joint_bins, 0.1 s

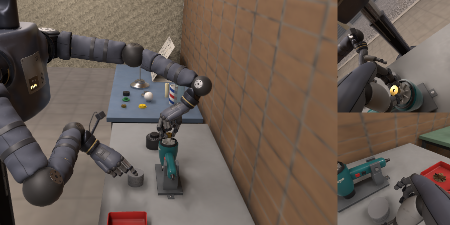R joints 44 24 -96 121 -11 -97 148, 418 2 86, 42 49 -77, 76 -65 0, 57, tips 15 -3 125, 15 96 125, 6 43 75, -10 40 66, -22 39 59. L joints 84 14 -99 45 120 -105 -134, 559 129 169, 1 -1 -100, 97 23 0, 12, tips 16 -34 123, 24 -60 124, 6 -62 125, -10 -43 56, -22 -42 51. Torso joints 739. Camera 612 -1001 735, -5 92 -39, 100 8 5

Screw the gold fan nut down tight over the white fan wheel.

128 128 128 128 128 128 128 152 128 128 128 128 128 128 128 128 128 128 128 128 128 128 128 129 123 126 128 118 122 105 1 128 128 128 128 128 128 128 128 128 128 128 128 128 128 128 128
